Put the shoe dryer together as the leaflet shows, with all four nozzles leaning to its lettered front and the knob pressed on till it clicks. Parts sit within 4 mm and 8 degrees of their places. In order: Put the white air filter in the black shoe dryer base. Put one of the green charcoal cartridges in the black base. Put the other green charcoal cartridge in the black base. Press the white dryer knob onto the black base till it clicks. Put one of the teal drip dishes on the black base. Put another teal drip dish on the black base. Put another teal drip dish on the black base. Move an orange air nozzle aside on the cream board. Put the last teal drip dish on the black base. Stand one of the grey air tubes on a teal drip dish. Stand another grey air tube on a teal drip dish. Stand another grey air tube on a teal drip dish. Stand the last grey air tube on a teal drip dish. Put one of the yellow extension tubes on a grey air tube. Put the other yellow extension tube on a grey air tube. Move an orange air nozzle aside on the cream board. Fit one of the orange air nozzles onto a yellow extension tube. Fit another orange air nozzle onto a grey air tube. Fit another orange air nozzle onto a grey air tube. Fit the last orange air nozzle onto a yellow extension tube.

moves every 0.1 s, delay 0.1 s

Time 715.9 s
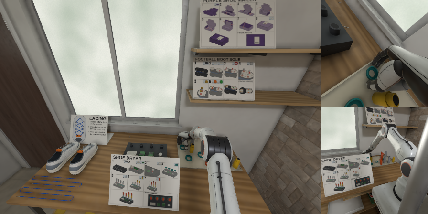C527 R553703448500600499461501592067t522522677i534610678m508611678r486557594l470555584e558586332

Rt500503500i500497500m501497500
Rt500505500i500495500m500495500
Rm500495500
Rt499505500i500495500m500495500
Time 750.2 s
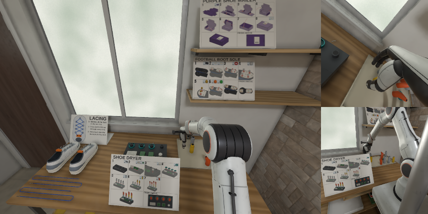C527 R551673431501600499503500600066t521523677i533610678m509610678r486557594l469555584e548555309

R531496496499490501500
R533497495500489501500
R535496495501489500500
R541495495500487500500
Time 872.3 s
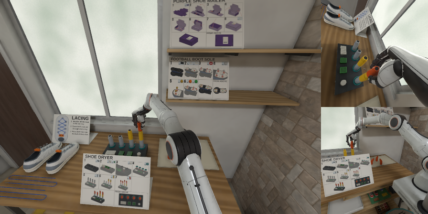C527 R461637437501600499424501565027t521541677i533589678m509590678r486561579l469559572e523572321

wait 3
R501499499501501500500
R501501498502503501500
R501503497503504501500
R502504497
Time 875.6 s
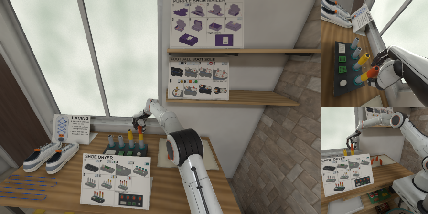C527 R462643436500600502427499568055t521528677i534604678m509605678r486558586l469557578e523568318

R500459487m500501500r500500505l500500504
R501452484r500500503l501500502
R503451483r500500503l501499503
R507457484l501500502
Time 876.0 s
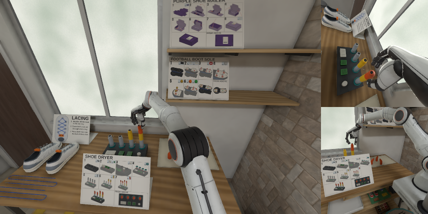C527 R461627431500600503427498568057t521527677i534605678m509606678r486558591l470556582e524562313

R514471487499501500500r500499502l500500502
R523485491
R532502494499501500500
R539514497499502500500
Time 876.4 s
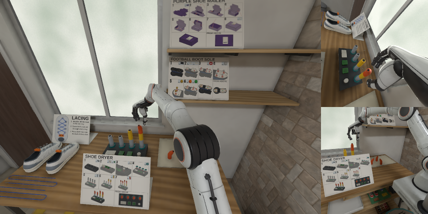C527 R470617426500600502428498569057t521527677i534605678m509606678r486557593l469556585e529554306

R545525499499503500500
R549531500499504500500
R551534500499504500500
R552534501500504500500
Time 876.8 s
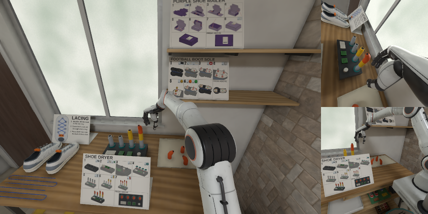C527 R490630427499600501431498573057t521527677i534605678m509606678r486557594l469556585e536551304

R552534501500504499500
R552535500499504499500
R551534500499503499500
R551534500499503499500
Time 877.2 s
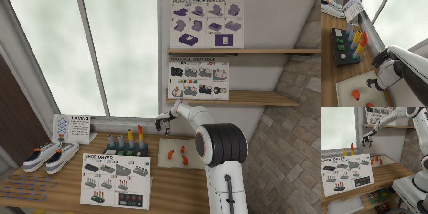C527 R510644427499600501435499576057t521527677i534605678m509606678r486557594l469556585e541552305

R552534501499504499500
R552534501500504500500
R551535500500504500500
R550534500500504499500
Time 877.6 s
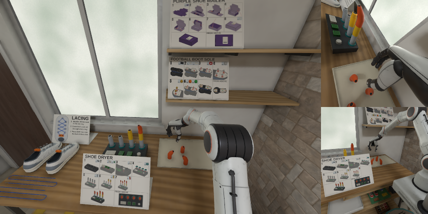C527 R532659428499600500439500579057t521527677i534605678m509606678r486557594l469556585e548555309

R543531500500503499500
R537528500
R524522500500501499500
R513515500
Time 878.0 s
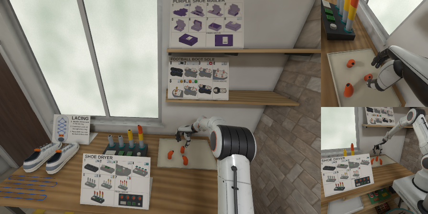C527 R549673428499600499442500582057t521527677i534605678m509606678r486557594l469556585e556560314

R504507499
R501501499
hold
R500499499
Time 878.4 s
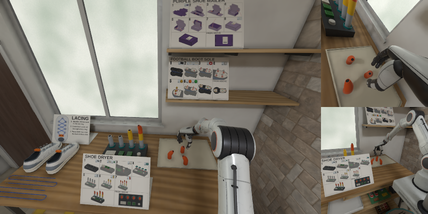C527 R551676429500600499442501582057t521527677i534605678m509606678r486557594l469556585e557562316

hold
hold
hold
R499499499
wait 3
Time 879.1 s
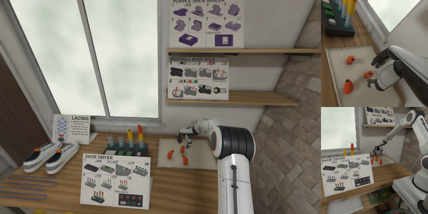C527 R551676429500600499442501582057t521527677i534605678m509606678r486557594l469556585e557562315

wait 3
R500508502500501500500
R500518505500502500500
R500530508500502500500
R501534510
